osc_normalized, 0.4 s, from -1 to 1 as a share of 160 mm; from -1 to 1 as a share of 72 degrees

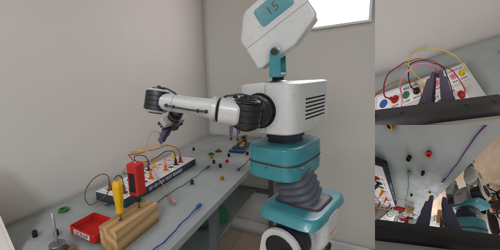R 431 -206 1005, -37 60 -71, -85 -52 0, 24. L 660 116 1029, 68 -2 -74, 2 -100 5, 11. Base. Camera -402 911 1324, 72 -67 -17, -69 -73 -6

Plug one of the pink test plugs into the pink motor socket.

[0.000, 0.000, 0.000, 0.000, 0.000, 0.000, 0.63, 0.066, 0.042, -0.461, 0.032, -0.024, -0.015, 1.00, 0.000, 0.000, 0.000]
